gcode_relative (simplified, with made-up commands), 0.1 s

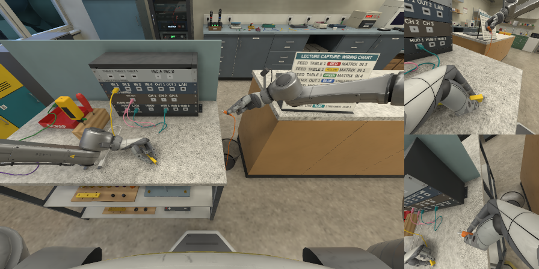R 617 -121 1027, -31 85 -43, 81 0 -59, 2, tips 16 35 135, 18 58 135, 7 48 68, -11 47 60. L 463 227 875, -40 -53 -75, -80 60 0, 2, tips 16 -36 134, 17 -60 135, 7 -49 69, -11 -46 61. Base. Head 0 48. Camera 134 1 1411, 67 0 -74, 0 -100 0

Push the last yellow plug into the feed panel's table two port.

T1 G91 G1 X0.0 Y0.0 Z0.0 A0.0 B0.0 C0.0 S0.0
T2 G91 G1 X0.0 Y0.0 Z0.0 A0.0 B0.0 C0.0 S0.3
